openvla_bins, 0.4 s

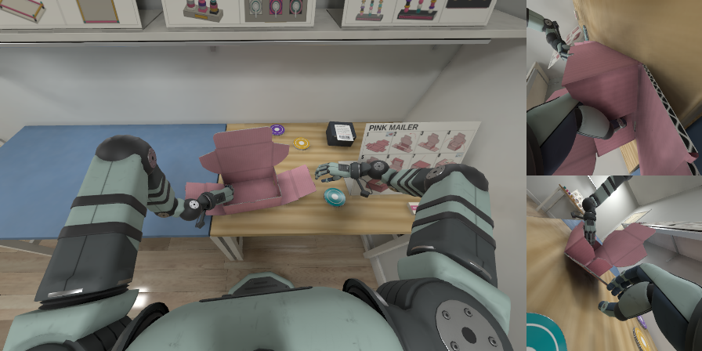R 238 13 727, -50 39 78, -83 -46 -30, 21, tips 12 23 104, 17 56 105, 3 57 106, -10 57 102. L -154 69 741, -11 -22 97, -99 14 -8, 0, tips 14 -34 103, 18 -43 105, 3 -42 105, -10 -42 102. Base. Head -6 55. Camera 675, 0 -57 -82

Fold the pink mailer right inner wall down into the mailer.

129 144 147 121 163 138 67 128 128 128 128 128 128 128 128 128 128 128 128 128 128 128 128 128 128 0 128 128 128 128 128 128 128 128 128 128 128 128 128 128 128 128 128
